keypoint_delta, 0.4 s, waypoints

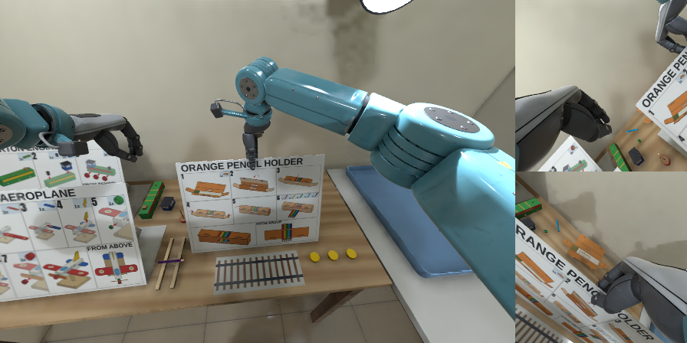R -15 307 380, 3 92 -40, -6 40 91, 0, tips 16 40 124, 22 51 125, 5 52 125. L -294 237 333, 3 97 25, -10 26 -96, 2, tips 15 -38 124, 21 -56 126, 4 -56 125. Base. Head 3 41. Camera 569, 0 66 75, 100 0 0

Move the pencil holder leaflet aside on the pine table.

R512474466498498494498502502t504530484i497478488m500489494 L500500499500501497501498505i500501500m500500500 B500501500
